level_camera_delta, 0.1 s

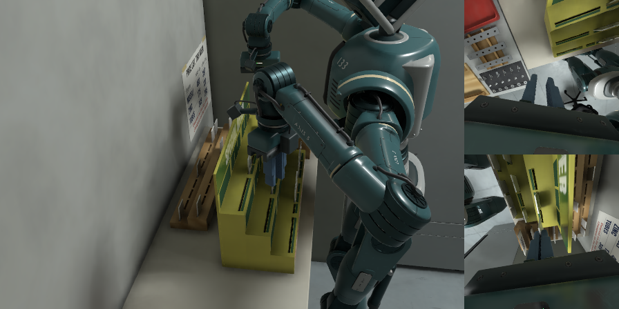R 54 630 1271, 3 99 10, -99 2 13, 2. L 55 572 765, 0 100 0, 66 0 75, 20. Base. Camera 922, -3 56 83, 100 6 0

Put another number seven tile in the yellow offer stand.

R498529498500506501498 L500500500 B500500500
